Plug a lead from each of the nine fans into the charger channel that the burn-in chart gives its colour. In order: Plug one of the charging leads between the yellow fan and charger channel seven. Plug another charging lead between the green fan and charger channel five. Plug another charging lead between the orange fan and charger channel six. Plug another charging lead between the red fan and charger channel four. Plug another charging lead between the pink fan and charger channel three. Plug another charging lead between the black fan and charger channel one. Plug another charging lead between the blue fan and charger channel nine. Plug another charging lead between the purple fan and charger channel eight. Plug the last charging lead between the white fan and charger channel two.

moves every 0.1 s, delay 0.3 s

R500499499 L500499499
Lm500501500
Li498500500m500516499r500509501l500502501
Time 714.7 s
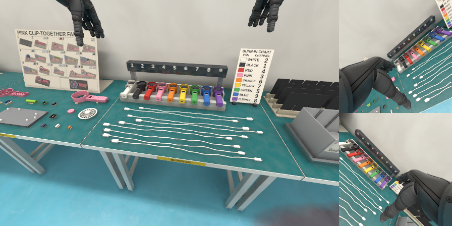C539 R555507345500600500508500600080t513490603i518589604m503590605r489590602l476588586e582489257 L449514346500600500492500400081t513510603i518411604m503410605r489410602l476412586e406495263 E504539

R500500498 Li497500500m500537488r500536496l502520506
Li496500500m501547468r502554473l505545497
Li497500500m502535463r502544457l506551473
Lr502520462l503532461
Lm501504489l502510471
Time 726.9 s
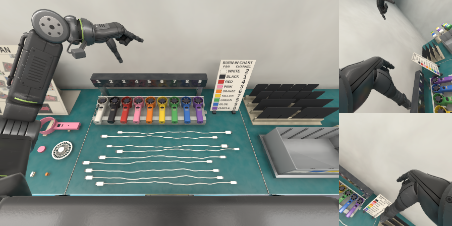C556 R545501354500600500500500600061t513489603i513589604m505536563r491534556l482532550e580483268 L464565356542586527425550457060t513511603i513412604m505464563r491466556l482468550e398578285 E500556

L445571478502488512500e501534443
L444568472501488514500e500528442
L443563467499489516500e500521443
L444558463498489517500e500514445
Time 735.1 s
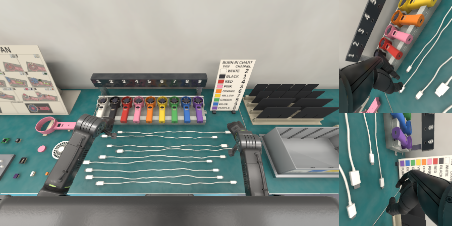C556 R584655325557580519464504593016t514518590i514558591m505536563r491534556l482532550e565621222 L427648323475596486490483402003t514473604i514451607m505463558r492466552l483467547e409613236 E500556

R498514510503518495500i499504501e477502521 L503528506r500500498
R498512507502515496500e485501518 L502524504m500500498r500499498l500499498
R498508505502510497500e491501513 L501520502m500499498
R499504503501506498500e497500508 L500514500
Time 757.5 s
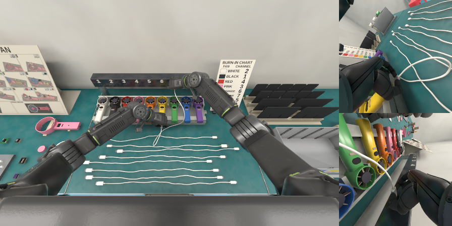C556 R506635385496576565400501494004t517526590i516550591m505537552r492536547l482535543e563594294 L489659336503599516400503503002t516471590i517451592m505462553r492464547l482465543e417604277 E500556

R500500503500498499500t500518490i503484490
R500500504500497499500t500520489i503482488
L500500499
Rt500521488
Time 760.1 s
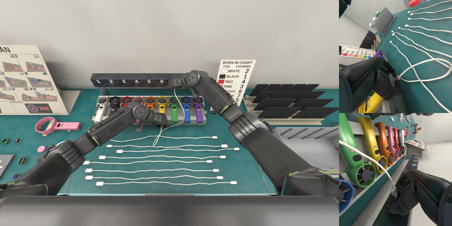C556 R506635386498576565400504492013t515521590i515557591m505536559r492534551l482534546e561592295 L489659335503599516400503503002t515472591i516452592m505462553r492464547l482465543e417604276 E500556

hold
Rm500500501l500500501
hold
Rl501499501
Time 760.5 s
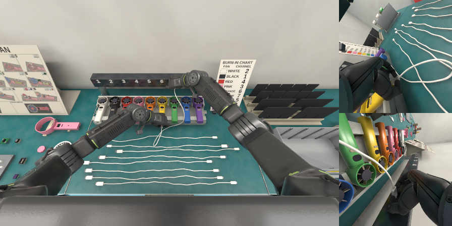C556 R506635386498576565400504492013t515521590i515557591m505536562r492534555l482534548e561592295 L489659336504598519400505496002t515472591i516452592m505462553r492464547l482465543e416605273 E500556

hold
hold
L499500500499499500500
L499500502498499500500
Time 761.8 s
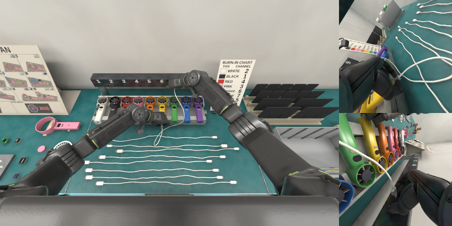C556 R506635387498576565400504492013t515521590i515557591m505536563r492534556l483533550e561592296 L489659338505598520401507491002t516472591i515452591m505462553r492464547l482465543e416605274 E500556

L499499505500507501500t501479487i505520485
hold
L499499504501503501500
hold
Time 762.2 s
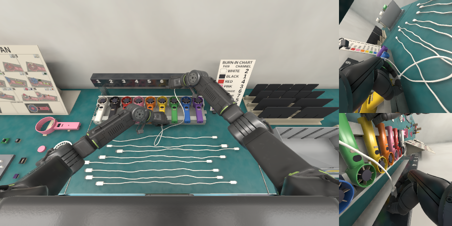C556 R506635387498576565400504492013t515521590i515557591m505536563r492534556l483533550e561592296 L489659338506598519401507492002t517472591i515452591m505462553r492464547l482465543e416605275 E500556

hold
L498499505500504504500
L498499507500508507500
L498499507500507506500
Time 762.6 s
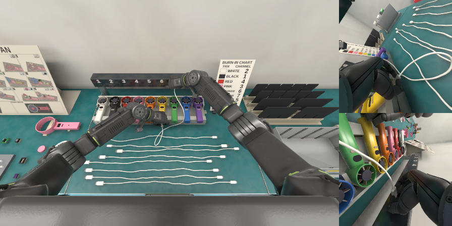C556 R506635387498576565400504492013t515521590i515557591m505536563r492534556l483533550e561592296 L489659339506598520400506498002t518471591i515452591m505462553r492464547l482465543e417604276 E500556

hold
L498499505500501501500t497480486
hold
hold
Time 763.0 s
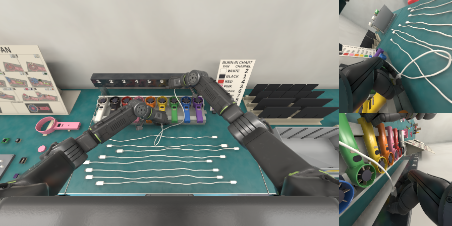C556 R506635387498576565400504492013t515521590i515557591m505536563r492534556l483533550e561592296 L489659339502598519400501504002t519471591i515452591m505462553r492464547l482465543e419603279 E500556

L499498506500504500500
L499498507500507500500
L499498507501507500500
hold
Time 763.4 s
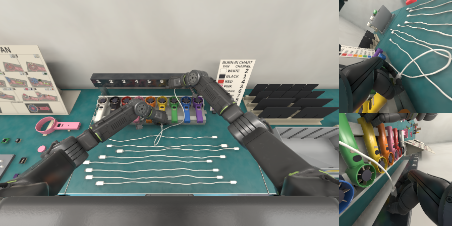C556 R506635387498576565400504492013t515521590i515557591m505536563r492534556l483533550e561592296 L489659340501598519400500505002t519471591i515451591m505462553r492464547l482465543e419603280 E500556

Lt496480486i505520484
hold
hold
L499499503t497484490i504517488
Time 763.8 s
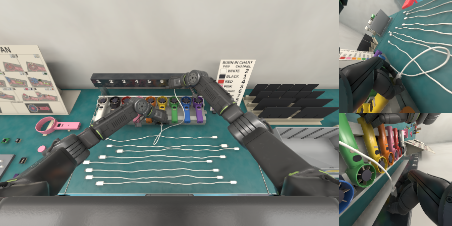C556 R506635387498576565400504492013t515521590i515557591m505536563r492534556l483533550e561592296 L489659341502598519401500513001t519471591i515451592m505462553r492464547l482465543e420602281 E500556

L499499501t498494497i501506497
L499499500t500501500i500499500
L499499499t500502500
Lt500503500i500498500
L500499498t500503500i500498500
Lt499505500i499495500m500500501r500501501l500501501
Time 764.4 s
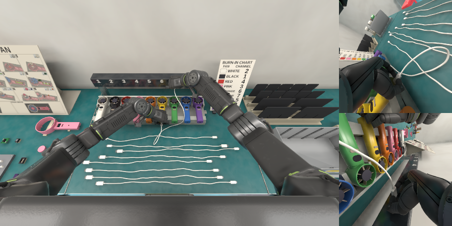C556 R506635387498576565400504492013t515521590i515557591m505536563r492534556l483533550e561592296 L489659340502598520401500513002t519471591i515451592m505462553r492464547l482465543e420602281 E500556

Lt497503500m500501505
Lt496502500m500500505r500502505l501502504
Lm500500505r500501504l500501503
Lm500500505l500501502
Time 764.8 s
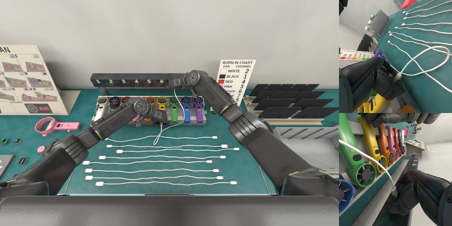C556 R506635386498576565400504492013t515521590i515557591m505536563r492534556l483533550e561592295 L489658340502598520401499513007t519475591i515447592m505462553r492464547l482465543e419602280 E500556

R500497498t500501500i500499500 L501498498t499503500i500497500r500500502l500500504
R500495495t500505499i501495498m500500498r500500498l500500499 L501494497
R501490491500501500500t500502500i500498500m500501500r500500499l499500500 L500489495t499502499m500500501r500500502
R502486487t499500501i499501501r499500500 L499482493500499500500r500500502
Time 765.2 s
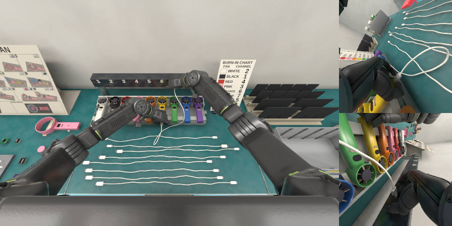C556 R506635386498576565400504492013t515521590i515557591m505536563r492534556l483533550e561592295 L489658340502598519401500513011t516477591i514444592m505463560r492466551l482467546e419602280 E500556

R507484481499504501500i499502501m500500501r500500501l500500501 L496480489501496501500
R513487474498508502500 L491481486502492502500r500500502
R521493467497513504500 L487484482503487503500
R528498463496517505500 L483487480505483504500
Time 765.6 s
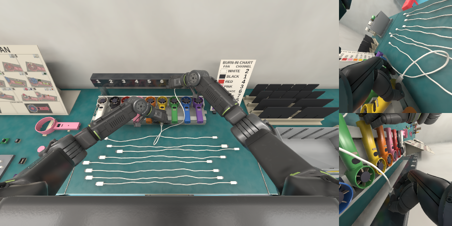C556 R506632384499576565400504493010t515523590i515555591m505537562r492534555l482533550e564593294 L489655338502598519401500512014t515479590i514442592m505463562r492466554l482467550e418601280 E500556

R533502460496519505500 L481489479505481505500
R535504458495520505500 L479490478506480505500
R535505458495521505500 L479491479506480505500
R535505458495521505500 L478493479506479505500
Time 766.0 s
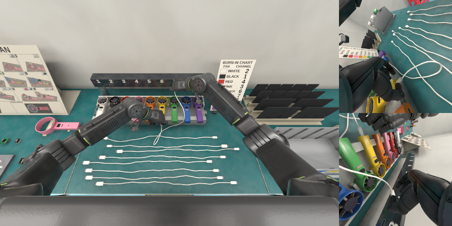C556 R512629374504578562400501506011t514522591i514556592m505536563r492534556l482533550e575599285 L484649333496597523400496498014t514479590i514441592m505463562r492466556l482467550e410601274 E500556

R535504459495521505500e518516455 L478496480506479505500
R535504458495521505500 L476501481506479505500
R535505458495521505500 L475504483506479506500
R535506459495521505500 L475506483505480506500
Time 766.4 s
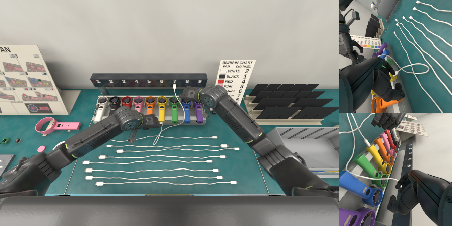C556 R525631359514582556405495531011t514522591i514556592m505536563r492534556l482533550e585605271 L476646326483595527404491473014t514479590i514441592m505463562r492466556l482467550e402601265 E500556

R536508460495521505500 L474506483505480506500
R537512462494522505500 L474507483506479506500
R538516464494522505500 L474507483506479506500e498504475
R538520465494522505500 L475507483506479506500e499504477
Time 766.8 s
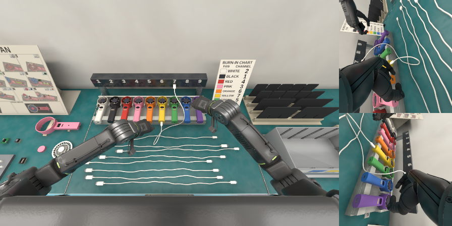C556 R536632346520586547415492551011t514522591i514556592m505536563r492534556l482533550e591609254 L468647321472592528413488452014t514479590i514441592m505463562r492466556l482467550e399603255 E500556

R539522466495522505500 L474506483506479506500
R539523467495521505500 L474507483506479506500
R539523467495521504500 L474507483506479506500
R539523466494522504500e492498458 L475507483506479506500
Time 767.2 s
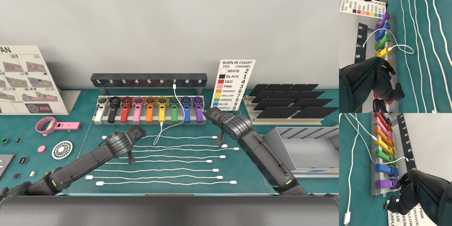C556 R549637333525590536431491572011t514522591i514556592m505536563r492534556l482533550e595610238 L458649315459588525429487431014t514479590i514441592m505463562r492466556l482467550e398605246 E500556

R539523467494522505500e489498459 L475508484506480506500e512510472
R539523467494522505500e489497462 L476510485506480506500e519514469
R537524471495521504500 L478514488505479506500e526517469
R536526477495519504500 L481518492505479506500e532519473
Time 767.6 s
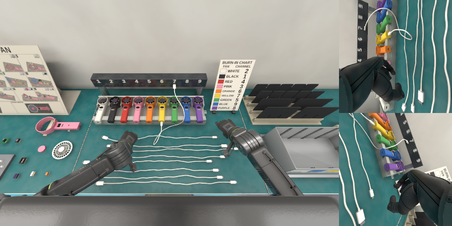C556 R564646320526594522456492589011t514522591i514556592m505536563r492534556l482533550e595609222 L448651309447583519453490412014t514479590i514441592m505463562r492466556l482467550e398606238 E500556

R533528485496518503500 L484522496505479506500e537519478
R530529492496516503500 L485524498505480506500e540518482
R525526496496513503500 L488522499504483505500e537515486
R518520499497510502500 L491517498503487504500e530512490
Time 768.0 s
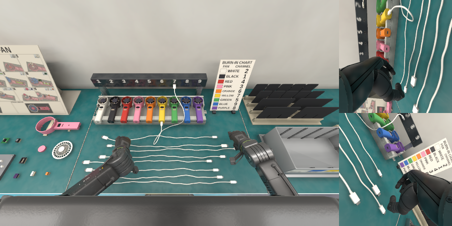C556 R577654310524597510480495598011t514522591i514556592m505536563r492534556l482533550e591608211 L439655305438578510477494403014t514479590i514441592m505463562r492466556l482467550e406611227 E500556

R511513499 L495511498502492503500e520508494
R505506499499503500500
R501502499500501500500
hold
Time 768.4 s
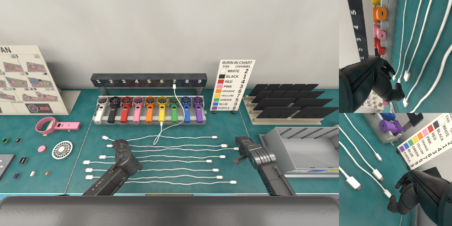C556 R586662307521598502495499600011t514522591i514556592m505536563r492534556l482533550e588609210 L435662304433575501497499400014t514479590i514441592m505463562r492466556l482467550e418617222 E500556

hold
hold
L500500500
R500499500
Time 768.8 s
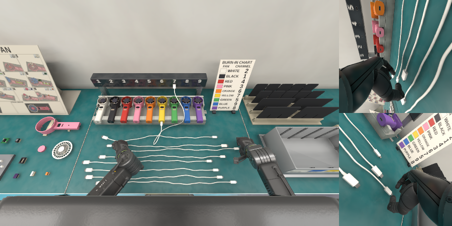C556 R588665307521598500499500600011t514522591i514556592m505536563r492534556l482533550e587610211 L434664304432573498502500400014t514479590i514441592m505463562r492466556l482467550e420617221 E500556

L499500501
R499499500
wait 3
R498504502 L502504502
R495509503 L504509504e513504500
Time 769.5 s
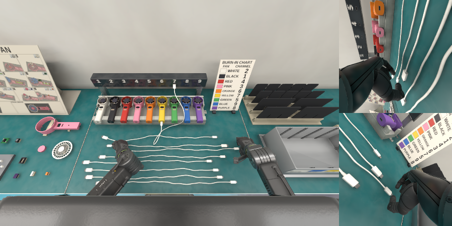C556 R588664307521598500499500600011t514522591i514556592m505536563r492534556l482533550e587610211 L434664304432573498502500400014t514479590i514441592m505463562r492466556l482467550e420617221 E500556

R495513504 L505514505e519505497
R496515503 L504516503e522505494
R498513501 L502514501e518504494
R499510500 L501510499e513502494
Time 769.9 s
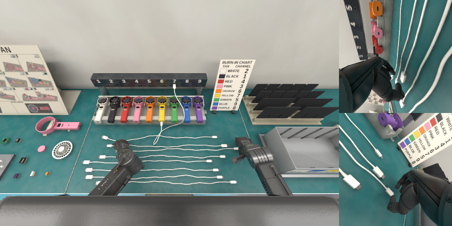C556 R587667308521598500499500600011t514522591i514556592m505536563r492534556l482533550e587611211 L434666305432573498502500400014t514479590i514441592m505463562r492466556l482467550e422618222 E500556

L500505499e507501496
Le504500498
hold
Rt501500500 Lt500501501
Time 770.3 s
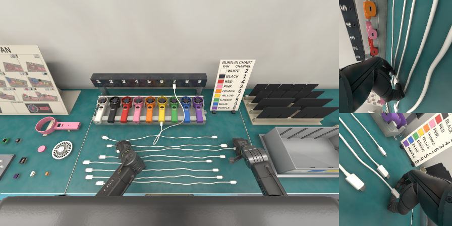C556 R586671309521598500499500600011t514522591i514556591m505536563r492534556l482533550e584612213 L435670306432573498502500400014t514479590i514441592m505463562r492466556l482467550e428620220 E500556

Li500501500
Rt501503500i500498501 Lt500498501i500503500
R499501499t500505500i500496501 Lt501496501i501505500e503501498
Lt501496500
Rt500503500i501495500 Li501505500
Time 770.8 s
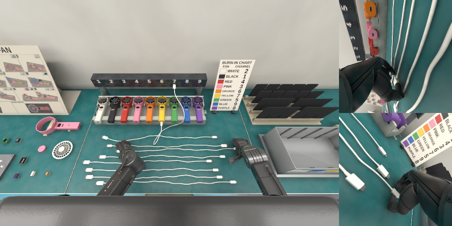C556 R586671309521598501499500600011t514523590i514556591m505536563r492534556l482533550e584612213 L435670306432573499502500400014t514479590i514441592m505463562r492466556l482467550e429620220 E500556

Ri500495500 L499502499t501498500i501505500e503500498
Rt500501500i500495500 Lt501498500i501505500
R500501499t500501500i500496501 Li501506500
Rt500499499i500499499 Lt501498500
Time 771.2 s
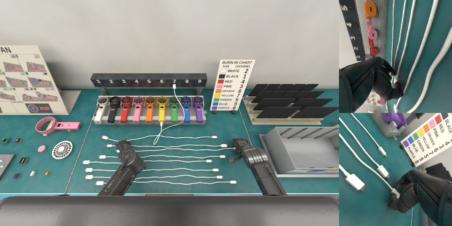C556 R586671309521598501499499600005t514527591i515553591m505536562r492534556l482533550e584612213 L435670306432573499502500400010t514476590i514443592m505463562r492466556l482467550e430620219 E500556

Rt501502498i501497498m500500498r500500498l500500498 Li501506500
Rm500500497l501500498 Lt500498500
Rt501504499i501497500r500500497 Lt500501500i500502499
Ri500497500m500500497l501500498 Lt501497498i501505497m500500498r500500498l501500498
